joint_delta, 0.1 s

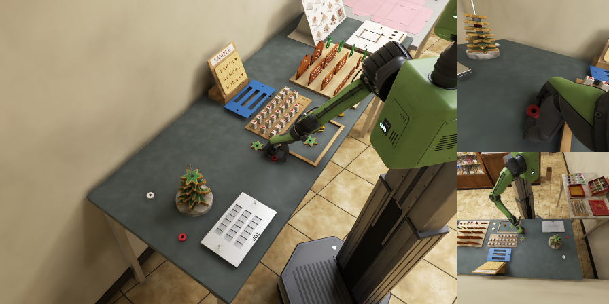R joints -41 38 93 -10 80, 266 -368 -3, 25 35 -90, 81 -58 0, 15, tips 17 24 106, 18 65 107, 6 44 72, -10 40 64. Torso joints 890. Base. Camera 668 526 1159, -15 -64 -76, -98 22 1

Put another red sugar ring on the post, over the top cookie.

R485529535486509497t500502500i500497500m500500497r500500498 B500500500
